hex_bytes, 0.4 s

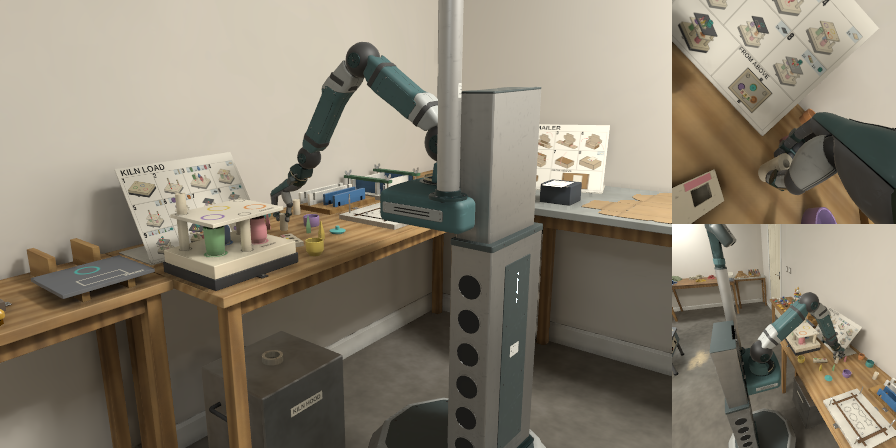R -193 470 1896, 0 100 0, -80 0 60, 19, tips 16 27 125, 21 61 126, 4 62 125. Base. Camera 1326, -1 25 97, 100 3 0

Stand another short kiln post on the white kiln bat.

9DC7A04147F87F7736F4E7FA8187E88027EB7FE800800800800800800
